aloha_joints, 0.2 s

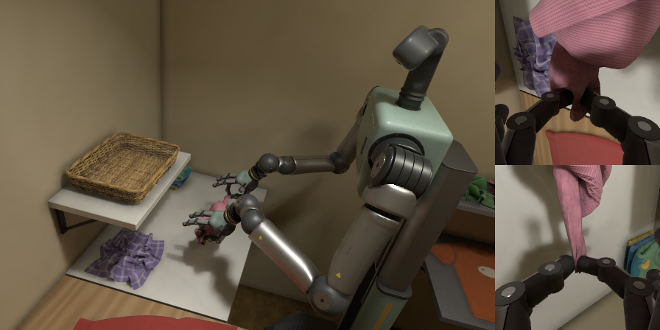R joints 7 22 -37 110 5 -77 39, 545 -124 979, 56 -1 -83, 83 -3 56, 0, tips 0 -11 143, 23 78 145, 0 6 142, -23 78 145. L joints 10 26 -29 109 -31 -68 62, 563 143 984, 58 -7 -81, -81 9 -58, 0, tips 0 11 144, 23 -77 145, 0 -7 147, -23 -78 145. Torso joints 934. Base. Camera 309 959 1833, 14 -83 -53, -96 -25 13
[0.171, 0.461, -0.514, 1.906, -0.534, -1.193, 1.084, 0.00, 0.000, 0.011, 0.144, 0.023, -0.077, 0.145, 0.000, -0.007, 0.147, -0.023, -0.078, 0.145, 0.123, 0.376, -0.645, 1.928, 0.087, -1.342, 0.675, 0.00, 0.000, -0.011, 0.143, 0.023, 0.078, 0.145, 0.000, 0.006, 0.142, -0.023, 0.078, 0.145, 0.934, 0.000, 0.000, 0.000]

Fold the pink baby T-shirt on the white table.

[0.175, 0.558, -0.598, 1.989, -0.406, -1.150, 1.056, 0.00, 0.000, -0.016, 0.128, 0.023, -0.078, 0.145, 0.000, 0.034, 0.116, -0.023, -0.078, 0.145, 0.113, 0.394, -0.615, 1.971, 0.059, -1.299, 0.643, 0.00, 0.000, 0.012, 0.130, 0.023, 0.078, 0.145, 0.000, -0.025, 0.122, -0.023, 0.077, 0.145, 0.934, 0.000, 0.000, 0.000]
